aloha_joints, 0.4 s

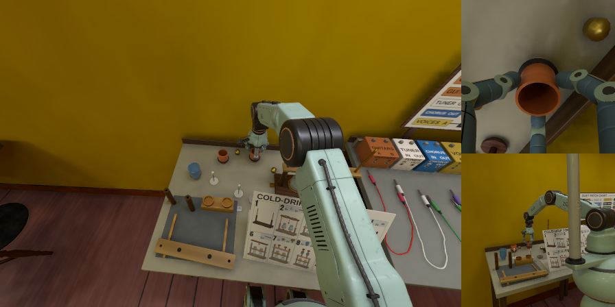R joints -14 61 55 -2 55 14, 624 158 799, 0 0 -100, 100 1 0, 44, tips 0 -30 147, 26 15 147, -27 16 147. Torso joints 273. Base. Head 6 52. Camera 47 218 1516, 61 6 -79, 10 -99 0
[-0.238, 1.073, 0.969, -0.043, 0.965, 0.252, 0.31, 0.000, -0.030, 0.147, 0.026, 0.015, 0.147, -0.027, 0.016, 0.147, 0.273, 0.000, 0.000, 0.000, 0.104, 0.908]

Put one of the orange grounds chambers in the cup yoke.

[-0.233, 1.024, 1.001, -0.042, 0.981, 0.246, 0.18, 0.000, -0.014, 0.141, 0.006, 0.003, 0.138, -0.007, 0.004, 0.138, 0.274, 0.000, 0.000, 0.000, 0.104, 0.908]
